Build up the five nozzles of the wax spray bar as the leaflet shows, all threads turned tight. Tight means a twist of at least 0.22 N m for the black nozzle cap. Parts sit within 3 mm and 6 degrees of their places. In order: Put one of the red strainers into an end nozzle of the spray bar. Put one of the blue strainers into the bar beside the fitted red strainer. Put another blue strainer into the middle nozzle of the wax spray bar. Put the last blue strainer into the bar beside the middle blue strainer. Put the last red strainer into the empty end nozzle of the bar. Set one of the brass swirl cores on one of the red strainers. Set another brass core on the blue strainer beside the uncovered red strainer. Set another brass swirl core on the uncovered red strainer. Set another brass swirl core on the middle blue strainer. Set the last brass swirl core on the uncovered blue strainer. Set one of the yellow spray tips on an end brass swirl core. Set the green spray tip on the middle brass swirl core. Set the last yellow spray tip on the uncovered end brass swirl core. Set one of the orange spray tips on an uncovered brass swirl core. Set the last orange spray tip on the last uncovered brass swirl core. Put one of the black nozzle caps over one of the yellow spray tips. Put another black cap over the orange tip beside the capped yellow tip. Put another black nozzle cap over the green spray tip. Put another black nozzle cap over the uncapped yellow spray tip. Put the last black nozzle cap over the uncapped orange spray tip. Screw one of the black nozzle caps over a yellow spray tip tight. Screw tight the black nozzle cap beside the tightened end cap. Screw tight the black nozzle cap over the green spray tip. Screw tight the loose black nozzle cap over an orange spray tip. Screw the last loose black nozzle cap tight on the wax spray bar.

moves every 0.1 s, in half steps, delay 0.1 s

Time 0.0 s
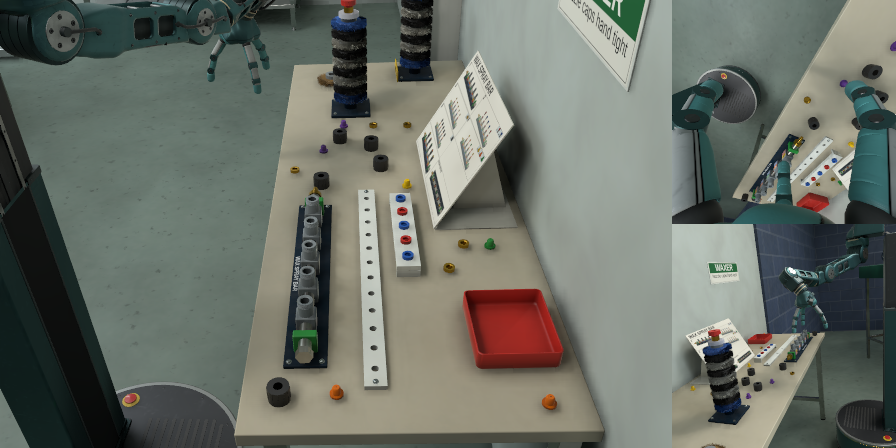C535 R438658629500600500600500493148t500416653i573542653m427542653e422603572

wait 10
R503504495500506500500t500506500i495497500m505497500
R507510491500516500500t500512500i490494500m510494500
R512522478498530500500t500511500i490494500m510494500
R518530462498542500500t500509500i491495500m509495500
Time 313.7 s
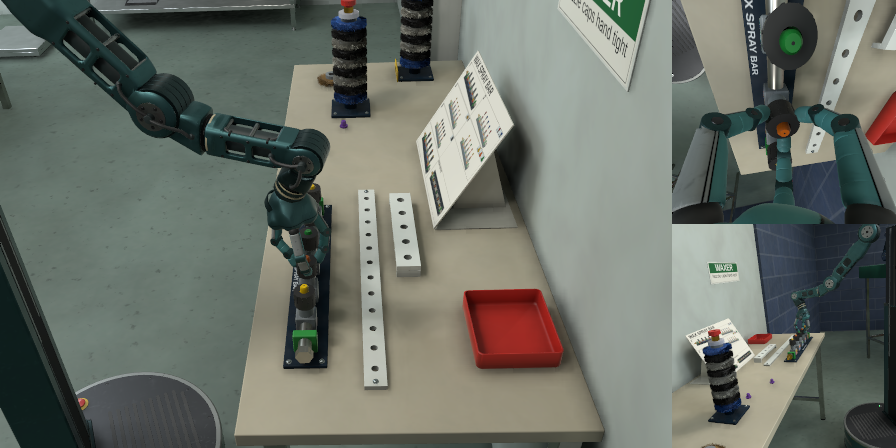C535 R477697493517598487580478444033t500473652i520512652m479512653e419619506

R496500503502618498500
R496500501502620498500
R498500500502620498500
R498500502502620498500i486492493m515490492
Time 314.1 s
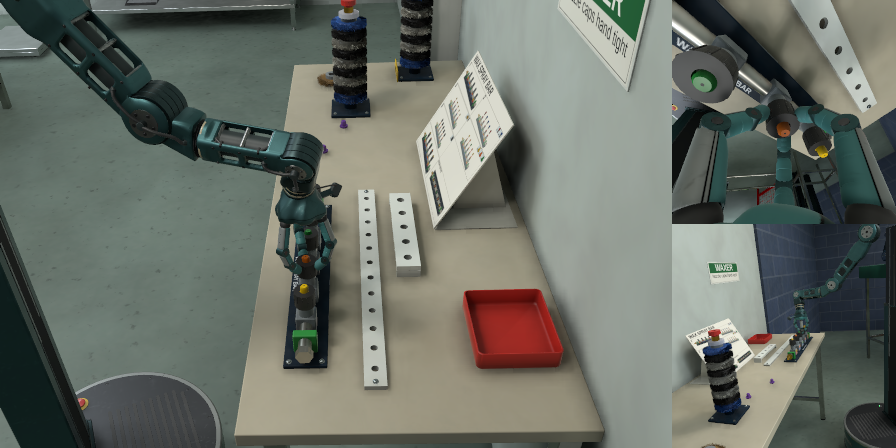C535 R477697493502598478513478403033t500472653i520512652m480512653e416622505

R498500500502620498500
R498500500502620498500
R498500500500618498500
R498500500498618498500
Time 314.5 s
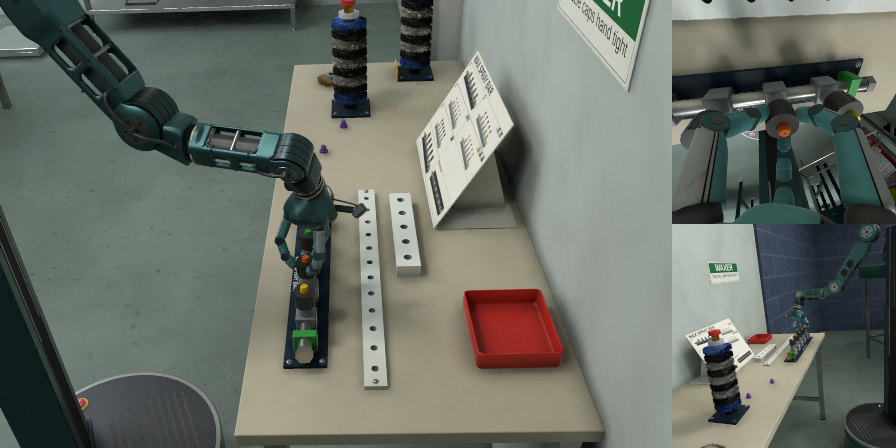C535 R476697493485598484437478426033t500472653i520512652m480512653e411625506

R500500500498616498500t500513495m515490492
R500500500500600498500m515490492
R500500500500578498500m515490492
R500500500500544498500m515489492
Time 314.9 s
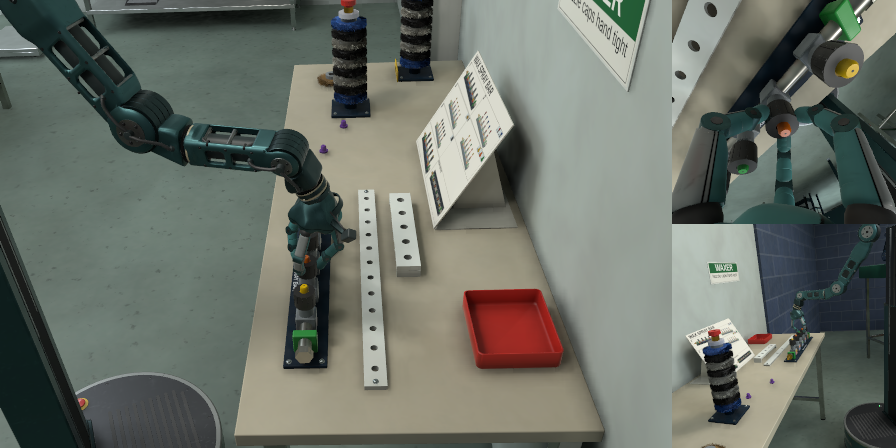C535 R476697493478598498403478489033t500472653i520511652m480512653e408627508

R500500500498518498500m515489492
Rm515489492
Rt500509497i492495497m511492495
Rt500507497i494496497m508494496
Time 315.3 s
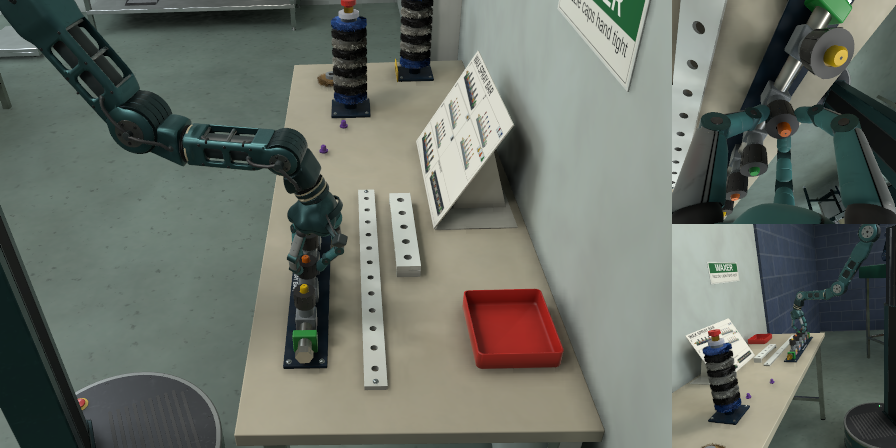C535 R476697493479598500402479502033t500472652i520511652m479512653e408628509

R500500500500504500500t500502499i498499499m503498499
R500500500500506500500t500499500i500500499m499500500
R500500500500506500500t500499500i501500500
R500500500500498500500t500499500i501501500m499501500
R500500502500478500500t500498500i502501500m498501500
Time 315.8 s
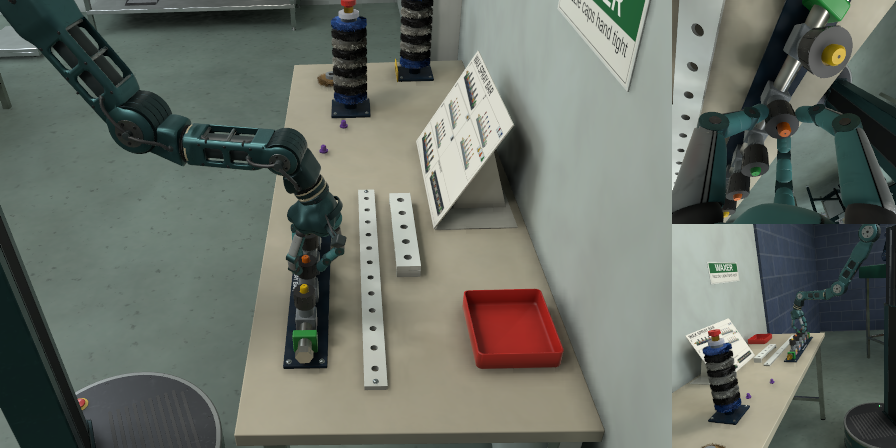C535 R476697493479598501402479505037t500470653i521512652m478513653e408628509

R500498502500452500500t500496500i504502500m497502500
R498496502500422500500t500496500i503502500
R498494502500398500500t500499500i503502500m497502500
R498494502500384500500t500502500m497502499
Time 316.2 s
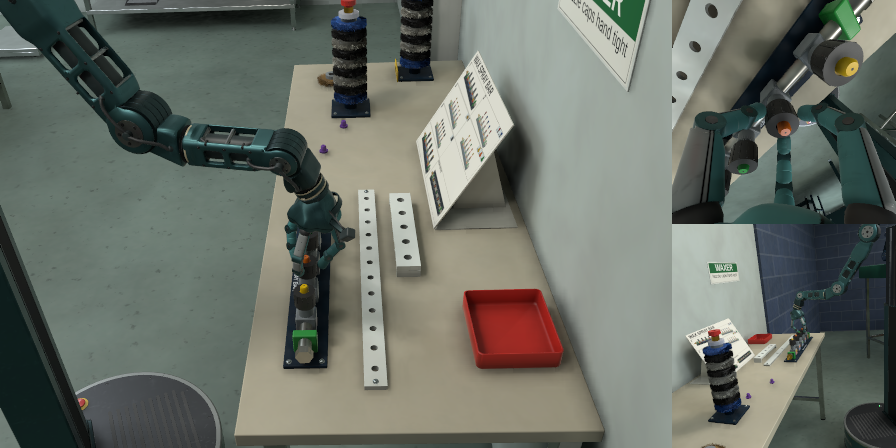C535 R476697493479598494406478475043t500466653i524514652m475514653e408628508

R500496500500382500500i502501500m498501499
R500498500500382500500
R500498500500380500500
R498500500500380500500
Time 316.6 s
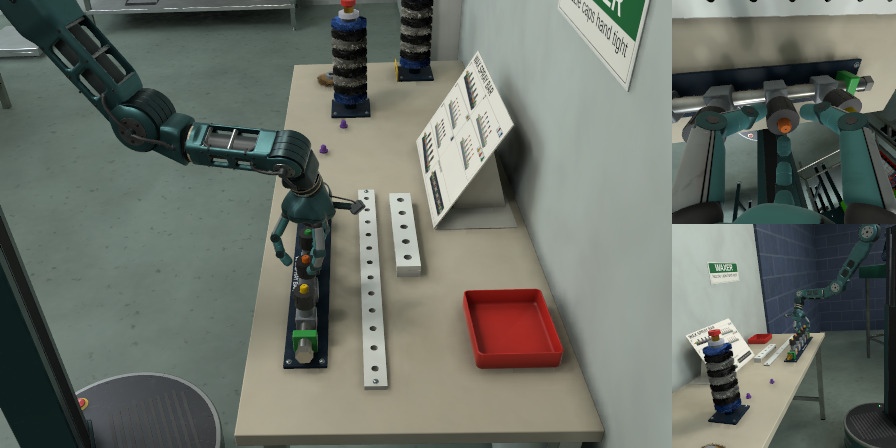C535 R476696493490598480454478414046t500468653i526515652m473516652e411626506

R500500500502382500500
R498504500500380502500
R500504498500380502500
R498504498500380502500
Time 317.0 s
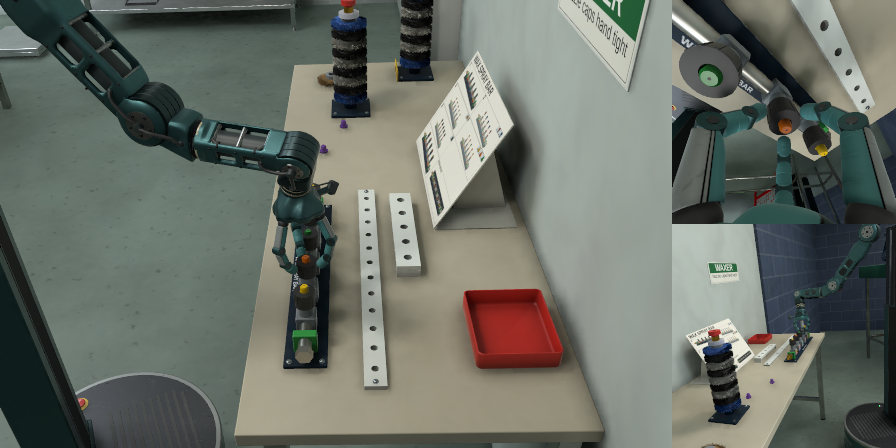C535 R476696493508598480535478409046t500468653i527515652m473516652e415622505

R500502498500382500500
R500502500500382500500
R500500500500380500500
R500498500500380500500
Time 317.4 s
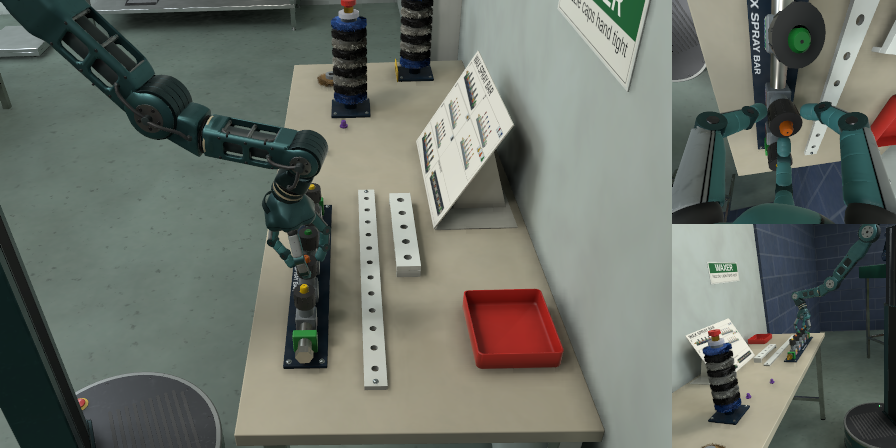C535 R476697493520598492591478465046t500468653i527515652m473516652e418619506

R500498500500382500500
R502496498500382500500
R502496498498380500500
R502496500498380500500
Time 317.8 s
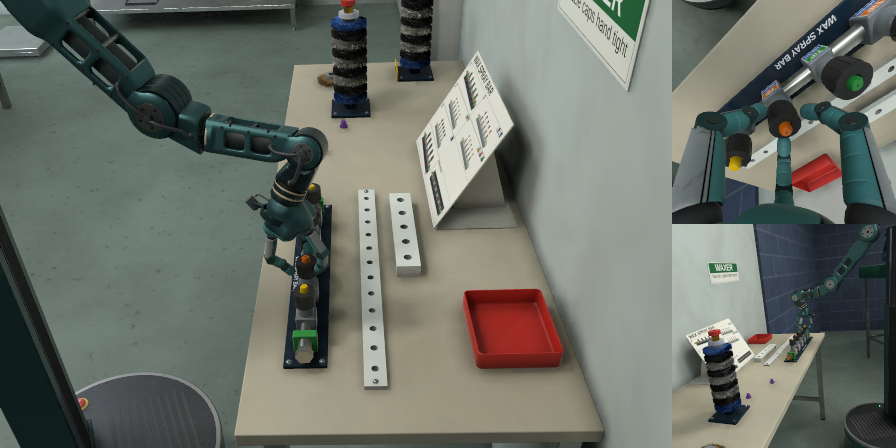C535 R476696493519598511587478545046t500468653i527515652m473516652e418620508

R500498502500380500500
R500498502500380500500
R500500500500382500500
R502502500500382500500
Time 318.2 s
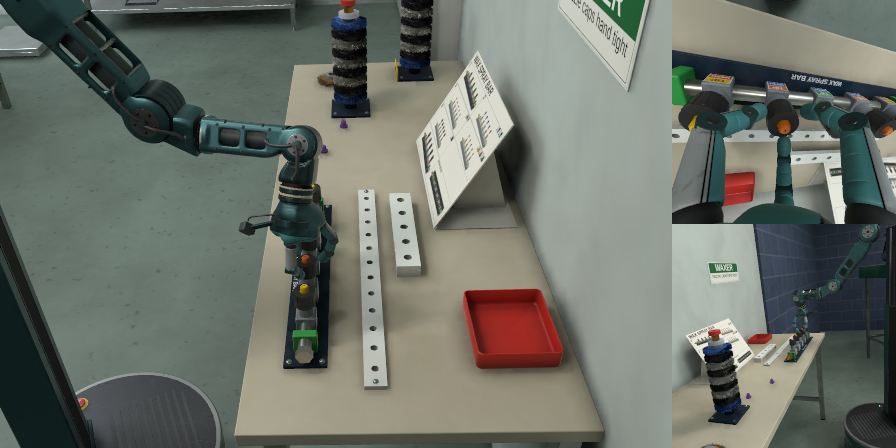C535 R476696493505598521523478595046t500468653i527515652m473516652e414624510

R500504500500382500500
R500504502500380498500
R500504502500384498500
R500504500500400498500
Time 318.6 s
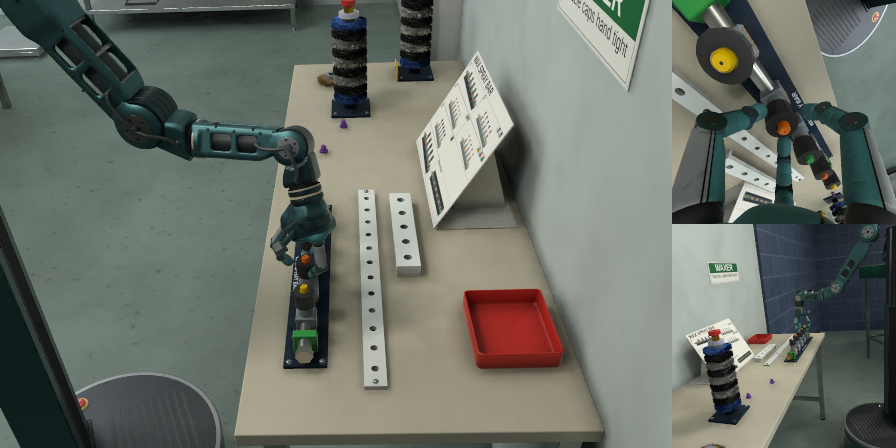C535 R476696493487597518445478581046t500468653i527515652m473516652e410627510

R500502500500422498500
R500502500500454500500
hold
R500500498500498500500
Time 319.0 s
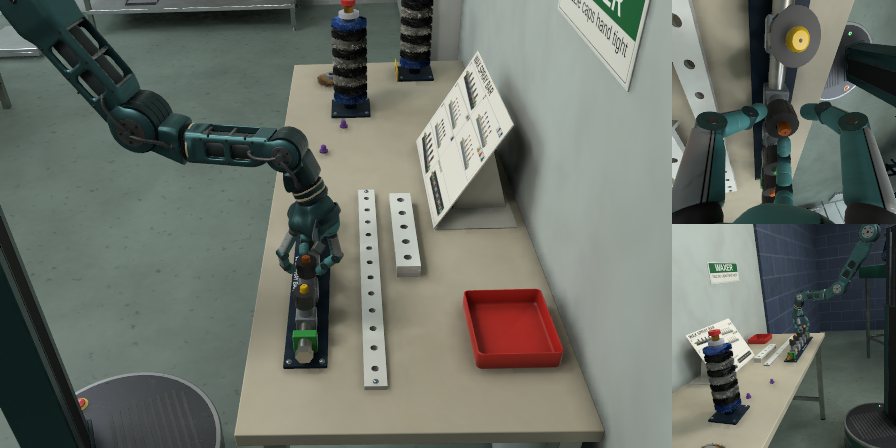C535 R476697493480598509410479539046t500468653i527515652m473516652e408628509

hold
Rt500503500i498499500m502499500
R500498500500504500500t500505500i496498500m504498500
R500498500500508500500t500505500
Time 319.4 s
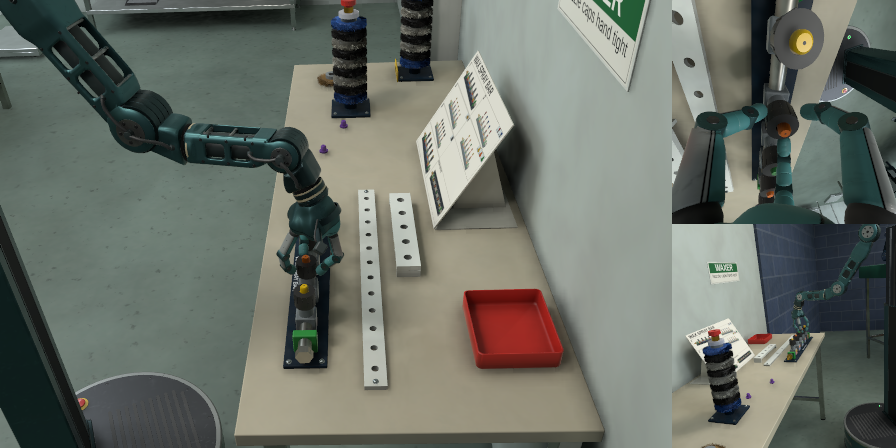C535 R476697493480598508410479538045t500469653i527515652m473516652e408628509

Rt500500499i496498500m504498500
R498500500t500499499i496498500m504498500
Rm504498500
R498500500500504500500i496498500m500500499
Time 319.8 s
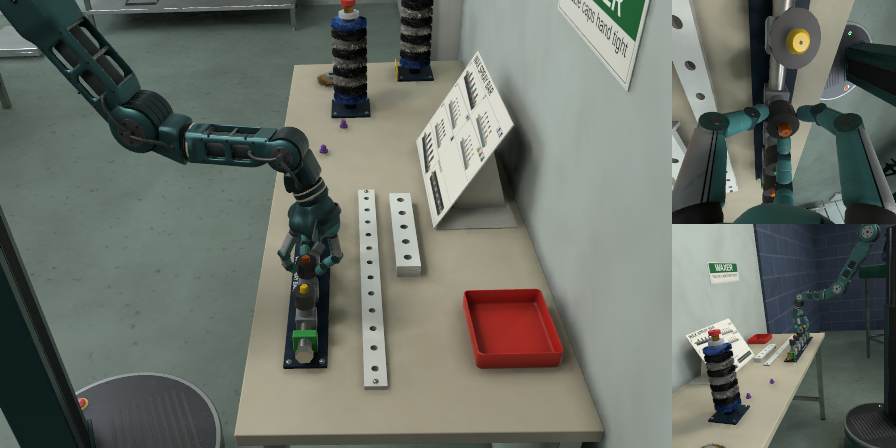C535 R476697493481598509411479541038t500470652i522513652m477513653e408628509

R500500500500524500500i499500500m501499499
R500500498500548500500t500505498i495497497m507496497
R500500498500578500500t500510497i490494495m513492495
R498500498500600500500t500512496i486492493m516491493
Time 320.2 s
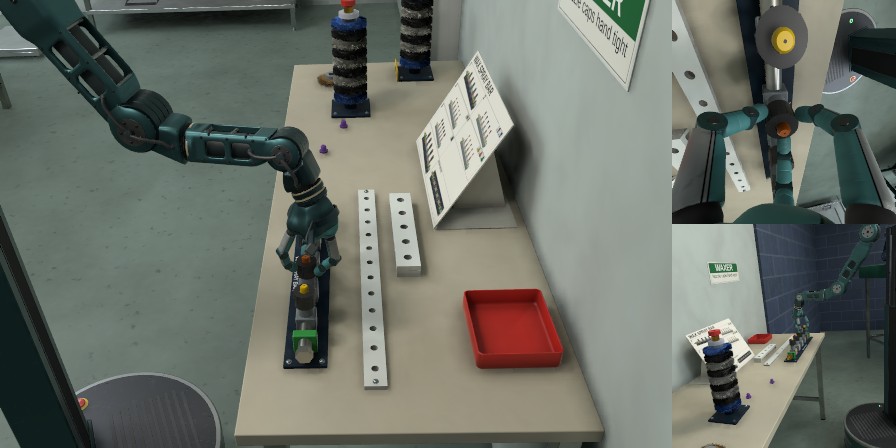C535 R476697493482598512419478555036t500470652i520512652m478513652e408628510

R498500498498614500500m516491493
R498498498498616502500
R498498498500618502500
R498500498500618500500
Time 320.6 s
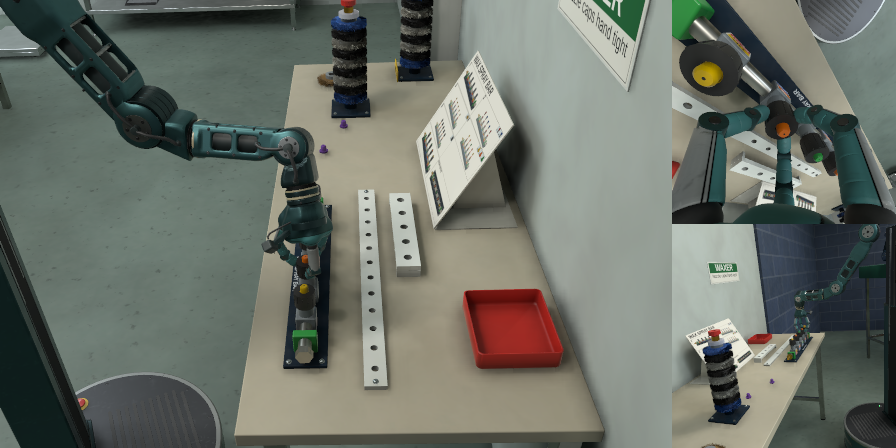C535 R476697493495598521479479595033t500472652i519511651m478512652e411626510

R496498499500618500500
R496498499500618500500
R495500497502620502500
R495500497502620502500
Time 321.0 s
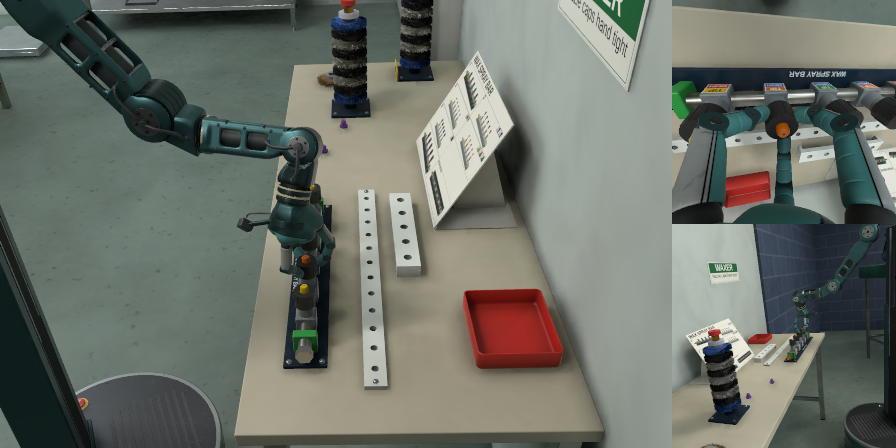C535 R476697494513598517556478580033t500472651i519511651m478512652e415623510

R496498499502618502500
R494498499502618502500
R494500499502618502500
R494500499502620500500
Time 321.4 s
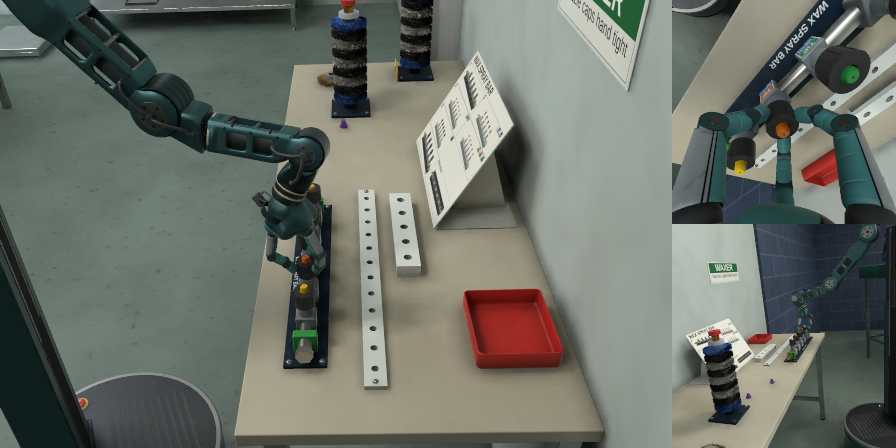C535 R477697493522598502597478512033t500472651i519511652m479512652e419619507

R494498501502620500500
R494500501502620500500
R494500501502620500500
R494500501502618500500
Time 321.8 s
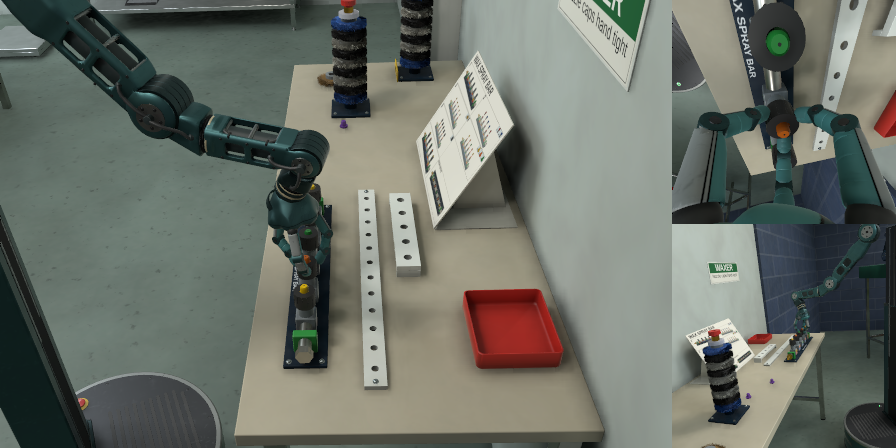C535 R477697493517597485574478436033t500472651i520511652m479512652e418620506

R496500501502618500500
R496500501502620498500
R496500501502620498500i486493494m516492493
R496500501502620498500i486493494m515493493
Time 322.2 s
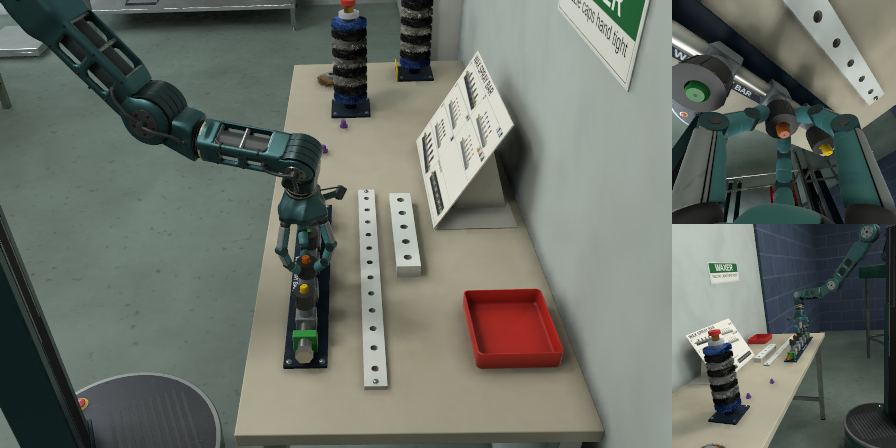C535 R477697493500597477503477403033t500472652i520511652m479512652e415622505

R496500503502620498500i486493494m515493493
R498500502500618498500i486493494m515493493
R498500500500618498500i486493494m515493493
R498500500500616498500i487493494m516493493
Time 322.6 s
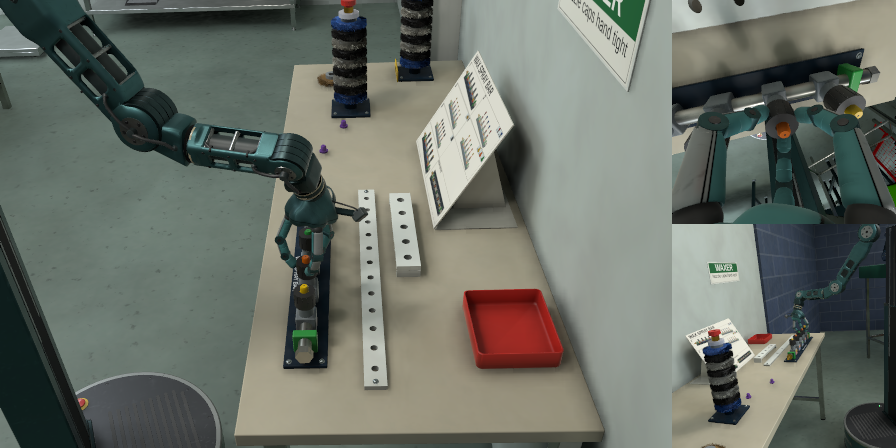C535 R476697492484597485429478433033t500472652i519511652m479512652e410626507

R498500500500600498500i487494494m516493493
R500500502500578498500i487494494m516493493
R500500502500544498500m516493492
R500500502500516498500i487494494m516493492
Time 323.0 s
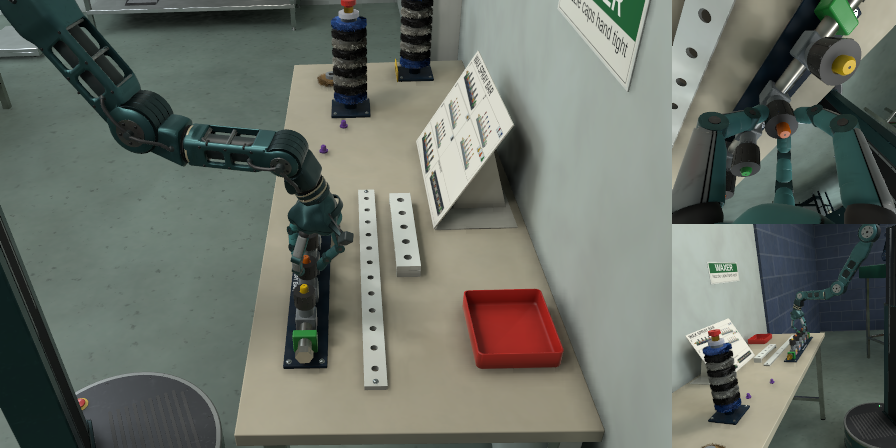C535 R476697493478598499403478495033t500472652i519511652m479512652e408627508

Ri487494494m516493492
Rm516493492
Rm516493493
Rm516493493
R500498502500502500500t500505498i493497497m508496496
R500498502500506500500t500499500i499500500m501500500
